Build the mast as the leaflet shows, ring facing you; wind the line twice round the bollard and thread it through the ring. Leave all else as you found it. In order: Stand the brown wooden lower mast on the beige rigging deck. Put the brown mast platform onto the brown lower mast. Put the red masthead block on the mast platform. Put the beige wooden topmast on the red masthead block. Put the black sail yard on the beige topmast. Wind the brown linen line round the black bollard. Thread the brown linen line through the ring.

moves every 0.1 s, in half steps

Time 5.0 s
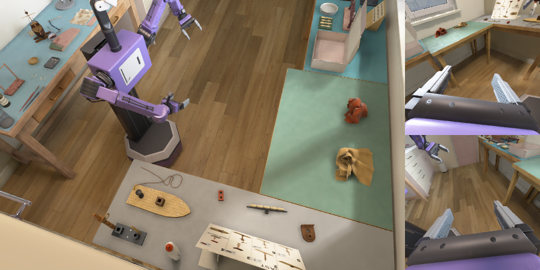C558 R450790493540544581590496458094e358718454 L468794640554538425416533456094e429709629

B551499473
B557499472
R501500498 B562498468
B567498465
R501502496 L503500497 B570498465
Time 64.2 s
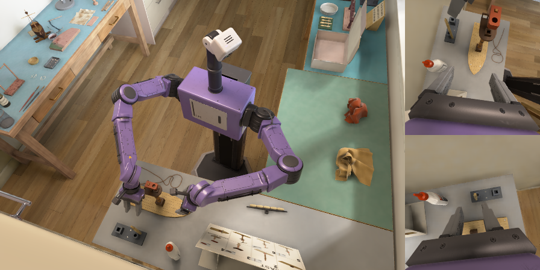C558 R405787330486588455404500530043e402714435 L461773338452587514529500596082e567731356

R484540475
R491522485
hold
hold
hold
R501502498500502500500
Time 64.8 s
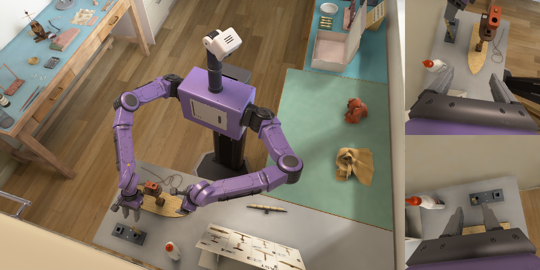C558 R402792326486588455404500530043e402719431 L461773338452587514529500596082e567731355

R499504498
R498512493500504500500
R495520488500508500500e517508484
R492532481500512500500e523518475
R491538479502514501487e524528471
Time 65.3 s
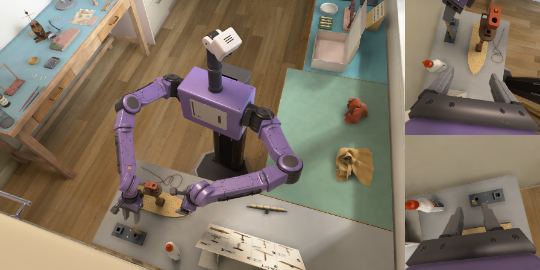C558 R401796324484588456406500534043e405721428 L461773338452587514529500596082e567731356

R490544477502514501500
R490544477499512502500
R489542479
R492536481500504500500
R493526486500502500500
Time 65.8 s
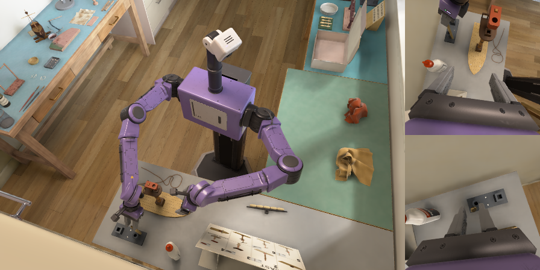C558 R399805320481589458409500541030e408730422 L461773338452587514529500596082e567732356

R496518491
R497510495
R499506498
hold
R500500500
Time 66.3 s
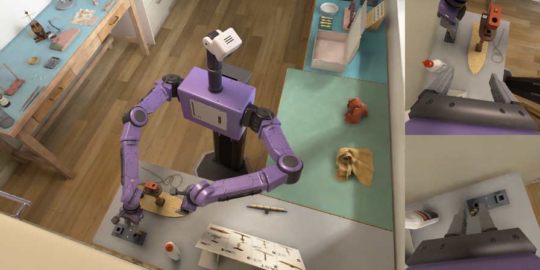C558 R399808318481589458409500541030e409733421 L461773338452587514529500596082e567732356

hold
R500500500500500500470
hold
hold
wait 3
R499496502
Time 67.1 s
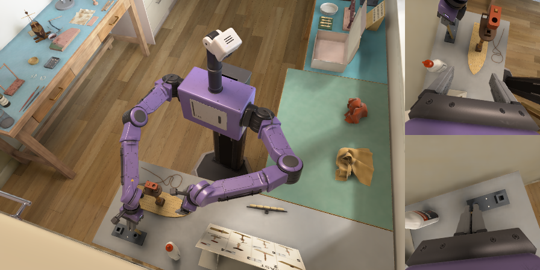C558 R399808318481589458409500541007e409733421 L461773338452587514529500596082e567732356

R499490502
R500476500
R500460500
R500440500
R501422502
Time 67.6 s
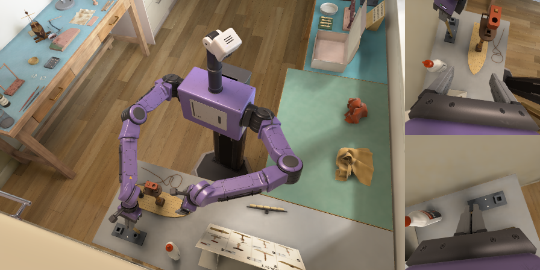C558 R399802318481589458409500541007e409730422 L461773338452587514529500596082e567732356

R506408508
R510398515
R516392527500498500500
R521388537
R528386545500496500500
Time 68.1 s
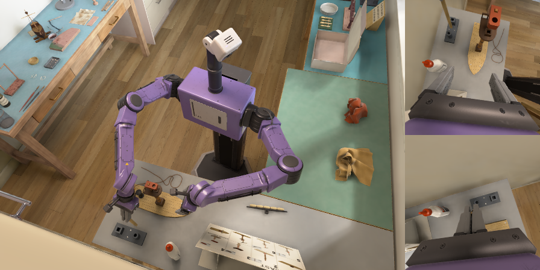C558 R402777323481588457409500541007e408717428 L461773338452587515529500596082e567732356

R534386550e503424552
R535386555502496501500e506426555
R537386557502494499500e507430558
R539390562e506438562
R543394565501494498500
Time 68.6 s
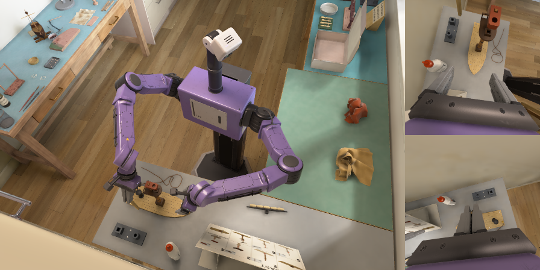C558 R410751335483589457407500537007e409701441 L461773338452587515529500596082e567731355

R547402572500494500500
R550408577500494500500
R554422587502494501500
R558436592502494499500
R562456593502494499500
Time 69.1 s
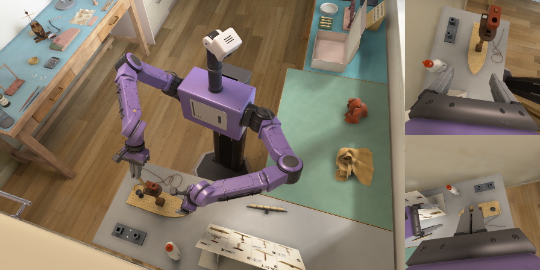C558 R422733353485588456405500533007e410690457 L461773338452587515529500596082e567732355

R559474588502494499500
R549494571502494501500
R535508547502494501500e484500531
R522516520e483508508
R508518500
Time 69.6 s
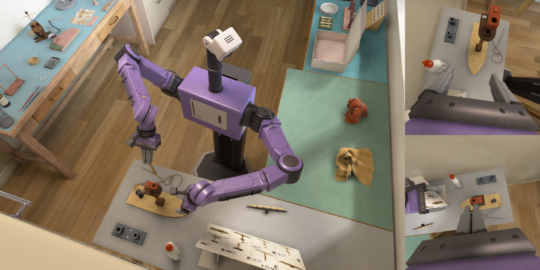C558 R431733365486589456404500529007e408688468 L461773338452587514529500596082e567731356

R500514492
R498510493
hold
hold
hold
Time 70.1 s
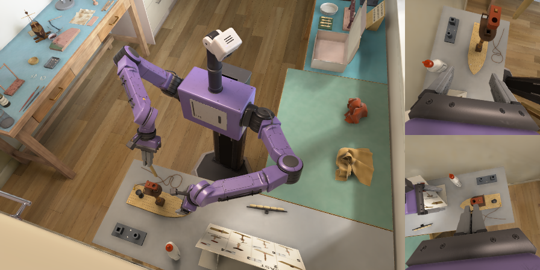C558 R431734364486589456404500529007e407689467 L461773338452587514529500596082e567732356

hold
R501500498
hold
hold
R499498496
R497500489498500499500
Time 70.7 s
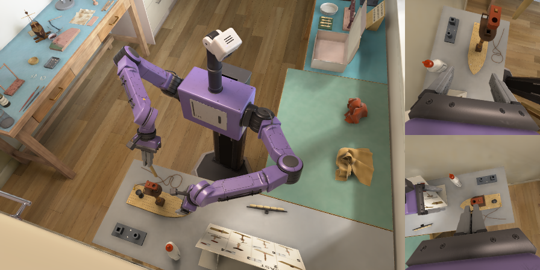C558 R431734364486589456404500529007e407689466 L461773338452587514529500596082e567732356

R494500476
R491502464
R490504460498498499500
R491508463
R495514474
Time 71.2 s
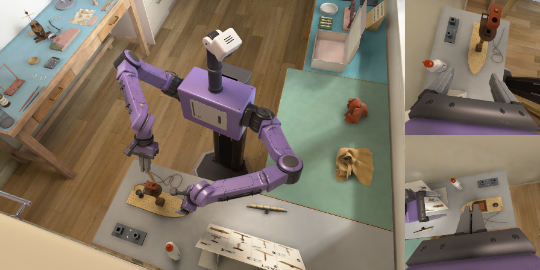C558 R429735357487588455404501528007e408690461 L461773338452587514529500596082e567732356

R497518487498500499500
R497518495
R498516499
R500512500
R500508500
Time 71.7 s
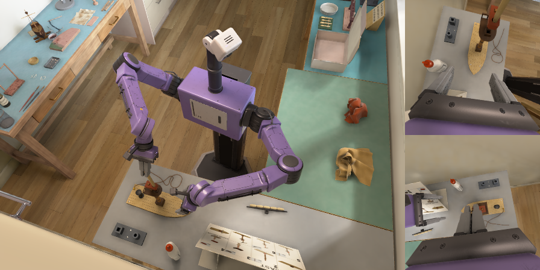C558 R428739355487588454404501528007e407691459 L461773338452587514529500596082e567732356

R500504500
R500502500
hold
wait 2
R500502500
R500504500
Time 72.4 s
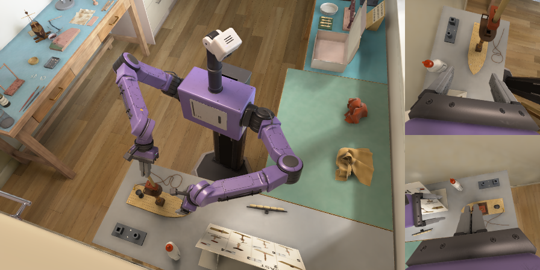C558 R428739355487588454404501528007e407691459 L461773338452587514529500596082e567732356

R500508500
R500510500
R500512500
R500512500
R500514500
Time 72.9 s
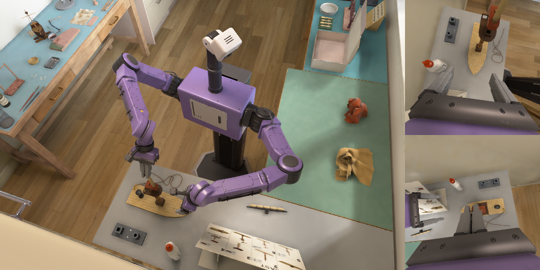C558 R428742355487588454404501528007e406692459 L461773338452587514529500596082e567732356

R501514502
R501514502
R502512501
R500512500
R500514500
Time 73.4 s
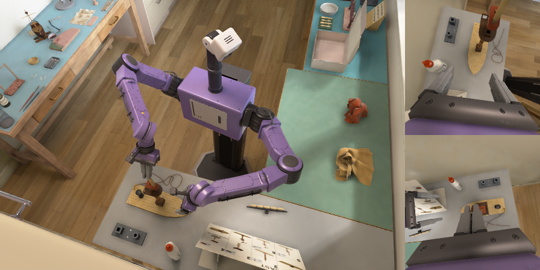C558 R428745355487588454404501528007e406692459 L461773338452587514529500596082e567732356

R500514500
R500514500
R500512500
R500512500
R500514500
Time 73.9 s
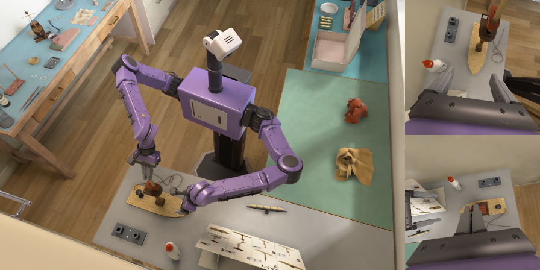C558 R428748355487588454404501528007e405693458 L461773338452587514529500596082e567732356

R499514502
R499514502
R499514502
R500514500
R500514500
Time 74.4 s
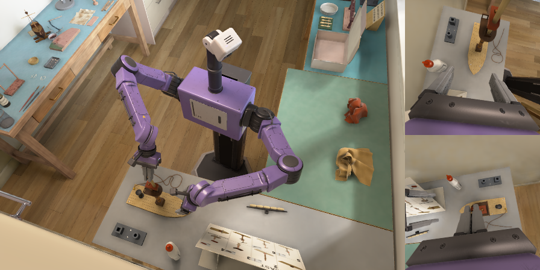C558 R428751355487588454404501528007e404694458 L461773338452587514529500596082e567732356

R500514500
R500514500
R500512500
R500510500
R500510500
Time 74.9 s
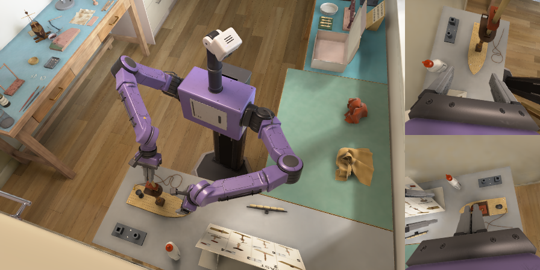C558 R428753355487588454404501528007e404694458 L461773338452587514529500596082e567732356

hold
R498510499
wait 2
R498508499
R498504499
R499500498
R499496498
